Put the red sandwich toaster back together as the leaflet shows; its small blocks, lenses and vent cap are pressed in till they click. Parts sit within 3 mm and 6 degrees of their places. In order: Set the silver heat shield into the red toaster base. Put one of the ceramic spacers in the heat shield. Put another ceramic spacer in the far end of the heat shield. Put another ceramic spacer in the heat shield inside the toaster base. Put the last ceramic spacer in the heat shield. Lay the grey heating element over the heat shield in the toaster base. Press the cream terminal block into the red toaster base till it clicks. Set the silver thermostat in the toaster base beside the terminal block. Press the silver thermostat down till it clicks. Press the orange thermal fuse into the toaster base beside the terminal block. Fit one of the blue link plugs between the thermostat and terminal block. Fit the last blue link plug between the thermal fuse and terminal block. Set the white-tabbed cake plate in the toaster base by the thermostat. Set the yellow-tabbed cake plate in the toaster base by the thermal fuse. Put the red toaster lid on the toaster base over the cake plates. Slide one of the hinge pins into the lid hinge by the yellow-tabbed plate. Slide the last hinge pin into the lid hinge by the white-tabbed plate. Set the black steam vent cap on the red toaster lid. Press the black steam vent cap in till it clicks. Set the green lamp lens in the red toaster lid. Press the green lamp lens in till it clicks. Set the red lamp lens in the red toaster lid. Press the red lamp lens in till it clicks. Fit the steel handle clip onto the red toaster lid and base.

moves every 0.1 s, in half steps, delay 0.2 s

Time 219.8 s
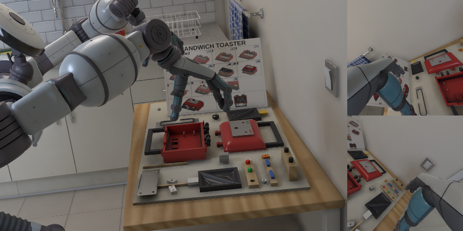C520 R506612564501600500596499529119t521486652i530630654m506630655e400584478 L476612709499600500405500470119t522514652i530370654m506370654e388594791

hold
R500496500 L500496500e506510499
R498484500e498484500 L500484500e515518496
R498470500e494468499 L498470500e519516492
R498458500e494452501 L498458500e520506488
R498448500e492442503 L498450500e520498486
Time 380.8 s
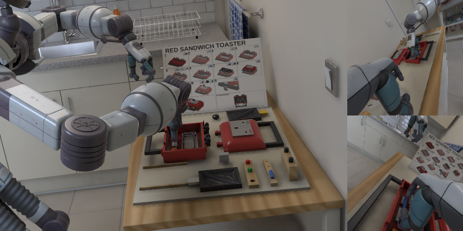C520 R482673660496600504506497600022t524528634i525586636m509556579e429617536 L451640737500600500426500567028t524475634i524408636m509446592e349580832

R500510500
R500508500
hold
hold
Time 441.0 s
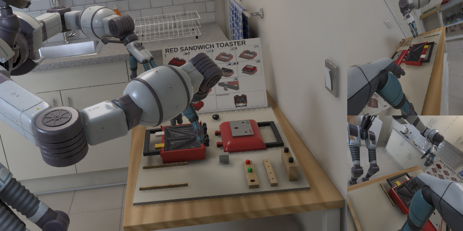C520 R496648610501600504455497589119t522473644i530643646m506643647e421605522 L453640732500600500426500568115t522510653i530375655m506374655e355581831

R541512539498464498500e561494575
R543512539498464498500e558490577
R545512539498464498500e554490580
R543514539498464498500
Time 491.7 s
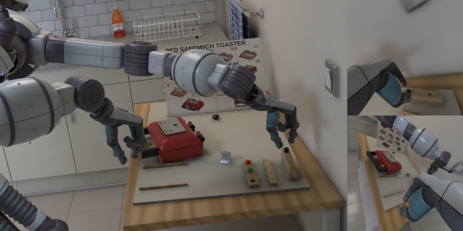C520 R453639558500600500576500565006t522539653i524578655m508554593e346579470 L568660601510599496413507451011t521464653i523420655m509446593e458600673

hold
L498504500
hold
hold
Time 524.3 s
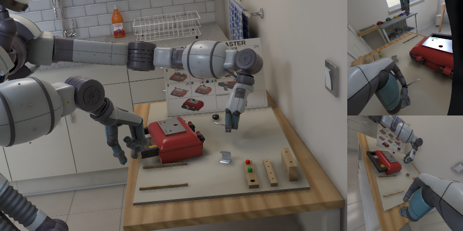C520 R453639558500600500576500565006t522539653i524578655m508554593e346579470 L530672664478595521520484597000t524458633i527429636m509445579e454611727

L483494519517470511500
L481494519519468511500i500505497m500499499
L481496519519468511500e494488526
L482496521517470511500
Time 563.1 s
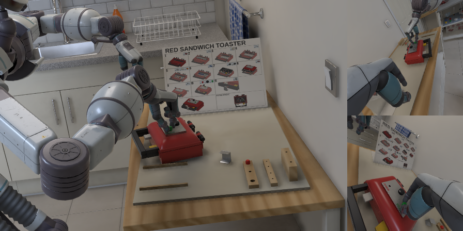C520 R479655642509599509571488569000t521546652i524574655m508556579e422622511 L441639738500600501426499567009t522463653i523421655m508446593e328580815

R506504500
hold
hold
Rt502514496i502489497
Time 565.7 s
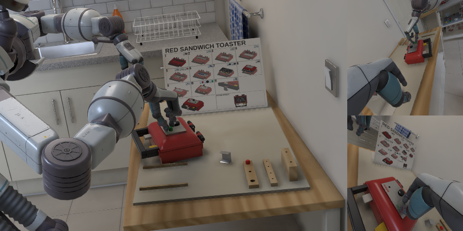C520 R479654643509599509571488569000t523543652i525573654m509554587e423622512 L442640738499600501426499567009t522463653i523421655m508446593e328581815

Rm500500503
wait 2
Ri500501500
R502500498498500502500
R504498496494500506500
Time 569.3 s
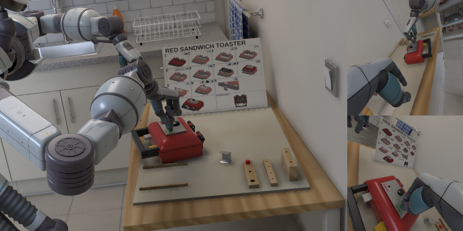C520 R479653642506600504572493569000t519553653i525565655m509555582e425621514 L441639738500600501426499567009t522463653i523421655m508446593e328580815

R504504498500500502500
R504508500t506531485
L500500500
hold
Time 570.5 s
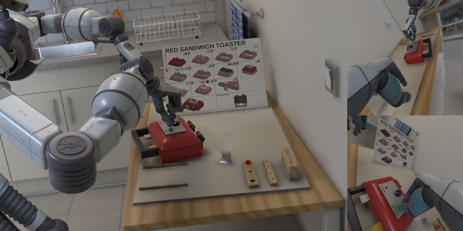C520 R482650641504600504573494568000t520551652i525566654m509554587e426619514 L442640738499600501426499567009t522463653i523421655m508446593e328581815

R589534443498534500500e494508498
R591536441500534500500e496512502
R591536441500536498500e500512506
R591534441498536498500e503510510
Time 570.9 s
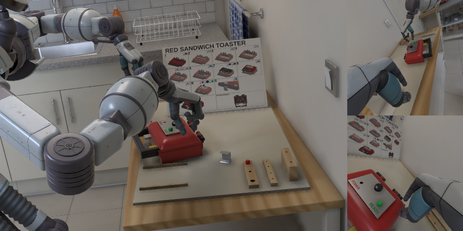C520 R498655630504600503586495550011t521536653i523580655m509554593e425620513 L442640738499600501426499567009t522463653i523421655m508446593e328580815

R591532443498534498500e509510517
R591534443498534500500e513512519
R589536443498534500500e514512521
R586532446498534498500e516510525
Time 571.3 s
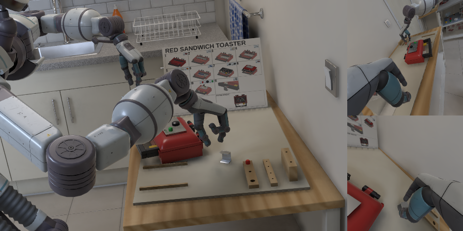C520 R518662617504600501596495526012t521535653i523581655m509554593e425622515 L442640738500600501426499567009t522463653i523421655m508446593e328580815

R572526455498528498500e514508523
R553520466498520498500e511506519
R530510480500512498500
R511504493
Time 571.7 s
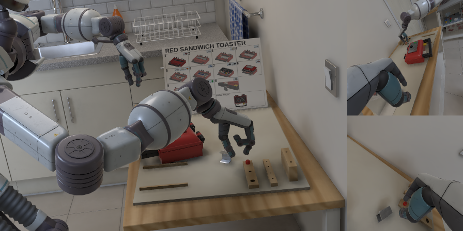C520 R535669605504600500600496503012t521535653i523581655m509555593e429624520 L442640738499600501426499567009t522463653i523421655m508446593e328580815

R500502498498502498500
R500500502
hold
hold
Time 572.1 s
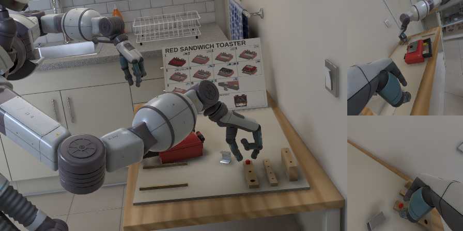C520 R539671602504600499600496498012t521535653i523581655m509555593e429624522 L442640738499600501426499567009t522463653i523421655m508446593e328580815

hold
R502508502502498498500
R504516504
R504520502500500498500
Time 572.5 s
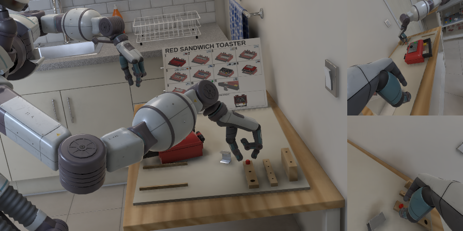C520 R539671602505600499600495498012t521535653i523581655m509555593e430625522 L442640738499600501426499567009t522463653i523421655m508446593e328580815

R502516502
hold
hold
hold
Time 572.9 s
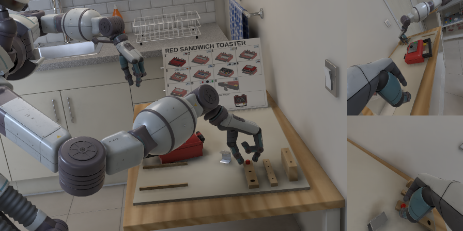C520 R540674603506600500600494498012t521535653i523581655m509555593e429626522 L442640738499600501426499567009t522463653i523421655m508446593e328580815

R500500500
Rt500503500i500499500
R500502500t500506500i500496500
R500502498502500500500t500506500
Rt500506500i501495500
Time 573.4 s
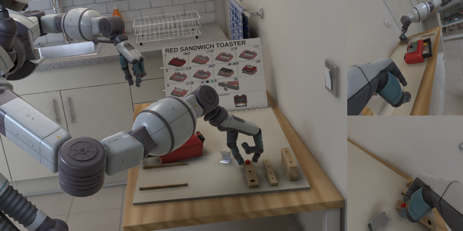C520 R540674603506600500600494498010t521536653i523580655m509554593e429627522 L442640738499600501426499567009t522463653i523421655m508446593e328580815

Rt500505500i501495500
Rt500506499i501495500
R500502500t500500499i500495500
Rt500506498i500496498
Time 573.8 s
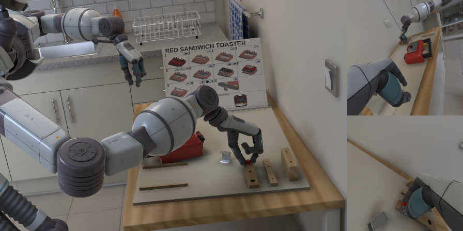C520 R540674603506600500600494498002t522542654i524575655m509554593e429627522 L442640738499600501426499567009t522463653i523421655m508446593e328580815

R500502500t501511497i501491497m500500496
hold
Rt501509498i501493498m500500496
Rt501506498i501494498m500500496
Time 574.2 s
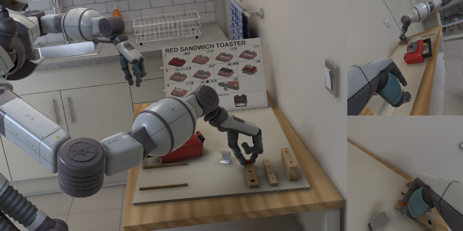C520 R540675603506600500600494498000t521543653i524574655m509555590e429627522 L442640738499600501426499567009t522463653i523421655m508446593e328580815

Rm500500496
R500500500m500500496
R500488500m500500496
R500476500
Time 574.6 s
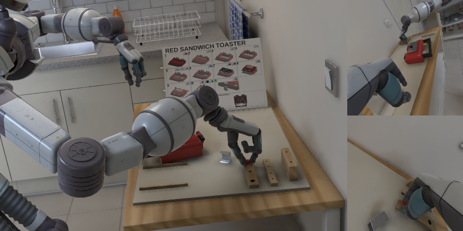C520 R540675603506600500600494498000t521544653i524574655m509555585e428627522 L442640738499600501426499567009t522463653i523421655m508446593e328580815

R500468500m500500496
R496468504
R489472511500496500500
R476478520500488500500e501486490
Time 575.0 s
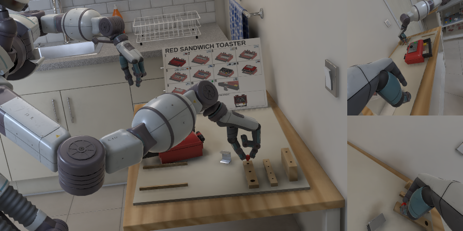C520 R540669603506600500600494498000t521544653i524574655m509555581e429625522 L442640738499600501426499567009t522463653i523421655m508446593e328580815

R457478537500480500500e497486486
R442474554500474500500m500501500e495490488
R431472565500468500500e497492492
R427472569500464502500t501507498i501493498m500501499e498492494
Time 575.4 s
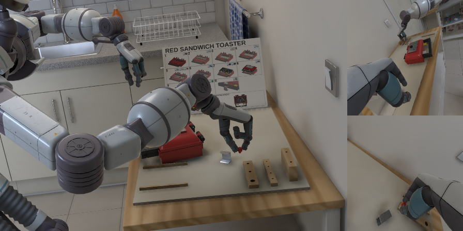C520 R533664609506600501599493509000t521544653i524574655m509555580e429623520 L442640738499600501426499567009t522463653i523421655m508446593e328581815

R424472570500464502500t501509498i501491497e500492496
R424472570500464502500t501510498i502490497e504492500
R422474570500464502500t501511497i502488496e506492502
R422472570502464502500t501513496i502487496e510492507
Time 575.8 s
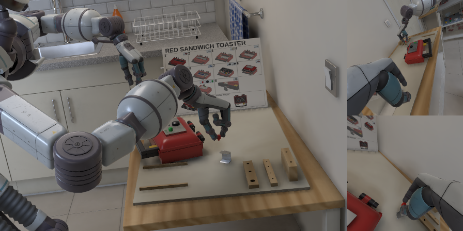C520 R517658624506600502594493534001t521544653i524574655m509556579e428621518 L442640738499600500426499567009t522463653i523421655m508446593e328580815

R424470570502464502500e513492511
R424472572502464502500e517492515
R424472572502464502500i502486495
R424472572500464502500
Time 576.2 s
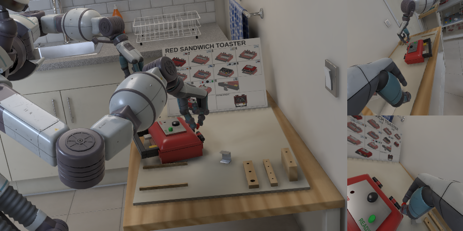C520 R501652639505600503582494557000t521545653i524574655m509556579e430620519 L442640738499600501426499567009t522463653i523421655m508446593e328581815

R424472570500464502500
R426476571500466502500
R437490561502468502500
R450508548502472502500
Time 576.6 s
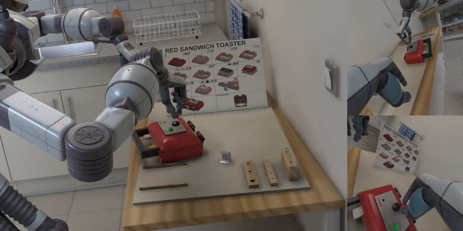C520 R484646655504600504564494576000t521544653i524573654m509556579e435618525 L442640738499600501426499567009t522463653i523421655m508446593e328581815

R468526530e503512512
R483536515t502511497i502489497
R494526506500498500500t502506498i501493498m500500499
Rt502505499i501494499
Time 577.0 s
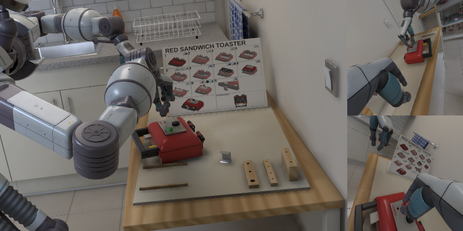C520 R475649664503600505552494585000t521544653i524573654m509556579e438620530 L442640738499600501426499567009t522463653i523421655m508446593e328581815

Rt501505499i501494498m500500501
hold
hold
R500504498508502497500
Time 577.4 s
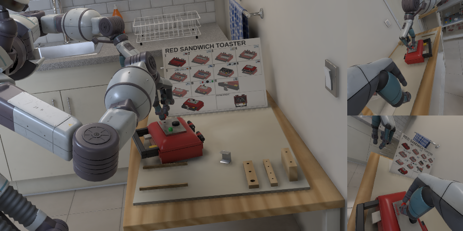C520 R474651665503600505551494586001t522543653i524574655m509556579e437621530 L442640738499600501426499567009t522463653i523421655m508446593e328581815

R498508496513502491500
R494512494515500489500t501507498
R496508494513500491500t501506498
R498506496t501507498i501493498
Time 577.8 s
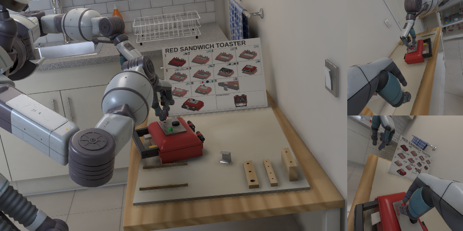C520 R474652664507599511551487585001t522543653i524574655m509556580e435624528 L442640738499600500426499567009t522463653i523421655m508446593e328581815

R500502500t501505498i501494498
hold
hold
hold
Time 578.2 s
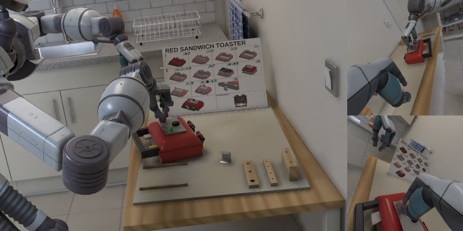C520 R474653664510598515551482584001t522543653i524574655m509556580e431627525 L442640738499600501426499567009t522463653i523421655m508446593e328581815

hold
hold
R500502502
R498506502498500498500
R498508500
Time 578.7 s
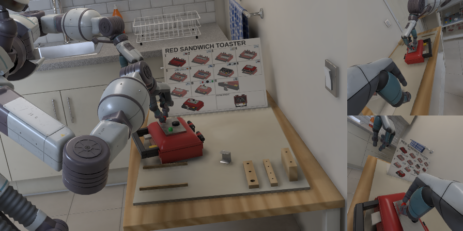C520 R474653664510598515551482584001t522543653i524574654m509556580e431627525 L442640738499600501426499567009t522463653i523421655m508446593e328581815

R500506500500500500500
R500506500
R500508500
Rt501507498i501493498
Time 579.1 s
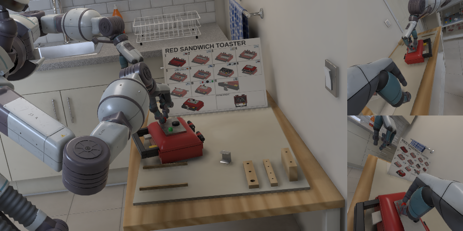C520 R474654664510598515551482584001t522543653i524574654m509556580e431627525 L442640738499600501426499567009t522463653i523421655m508446593e328581815

R500500500t501509498i501490497m500500499
hold
hold
hold
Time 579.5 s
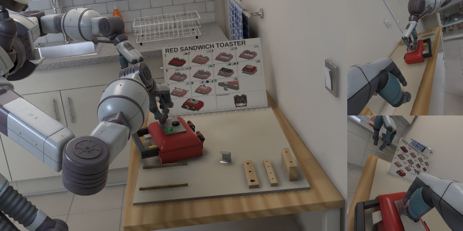C520 R474654664510598514551482584001t522544653i524574654m509556579e431627525 L442640738499600501426499567009t522463653i523421655m508446593e328581815

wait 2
Rt501505499i501494499
R502500500498500500500
R502502500496500500500
Ri501493498m500500501
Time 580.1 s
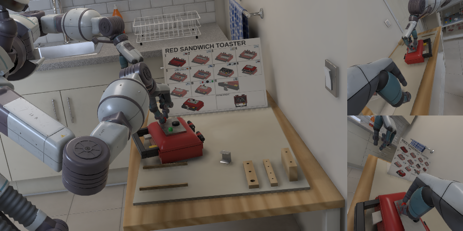C520 R474654664510598515551482584001t522544653i524574655m509556579e431627525 L442640738499600501426499567009t522463653i523421655m508446593e328581815

R500504500
R500506500t501506498i501492497
R500508500t501508498i501491497
Rt501509497i502489496m500500499
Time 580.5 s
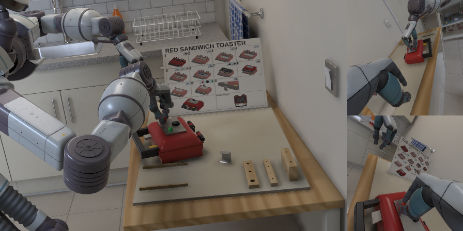C520 R474654664510599513551484585001t522544653i524574655m509556579e431627526 L442640738499600501426499567009t522463653i523421655m508446593e328581815

R500500500t501510497i502488496
Rt501511497i502487496
hold
hold
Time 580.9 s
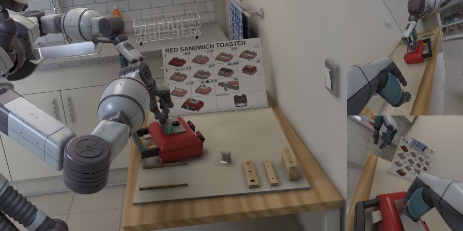C520 R474654664510599513551484585000t522544653i524574655m509556579e431627526 L442640738499600501426499567009t522463653i523421655m508446593e328581815

hold
hold
Rt502509497i502489496
Rt501504499i501496499
Rt500499500i500501500
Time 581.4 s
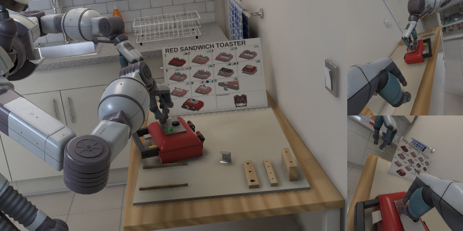C520 R474654664510599513551484585000t521544653i524573655m509556579e431627526 L442640738499600501426499567009t522463653i523421655m508446593e328581815

hold
Rt500499500
Rt500499500i500500499
Rt500497500i500502500
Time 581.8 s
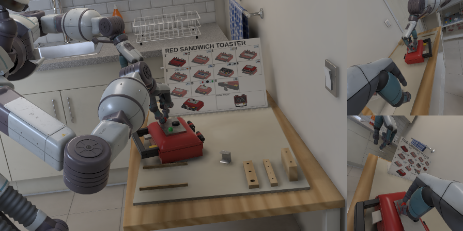C520 R474654664510599513551484585002t522543653i524575655m509556579e431627526 L442640738499600501426499567009t522463653i523421655m508446593e328581815

Rt500493500i499505500m500500502
Rt500492500i499506500m500499506
Rt500492500i499503500m500496507
Rt500493500m500500506
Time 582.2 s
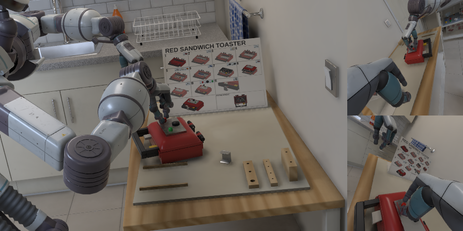C520 R474654664510599513551484585005t521541653i524577655m509556579e431627526 L442640738499600501426499567009t522463653i523421655m508446593e328581815

Rt500495501i500499500m500501505
Rt500496501m500501506
Rm500499505
Rt500497501m500500504
